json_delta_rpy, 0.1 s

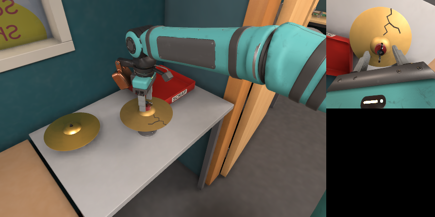R 633 -243 142, 0 0 -100, -21 98 0, 64. Camera 329 241 587, 33 -69 -64, -89 -45 2

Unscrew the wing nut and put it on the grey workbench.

{"arm": {"position": {"x": 5.6, "y": 5.8, "z": 0.4}, "rotation": {"roll": 0.0, "pitch": 0.0, "yaw": -1.7}}}
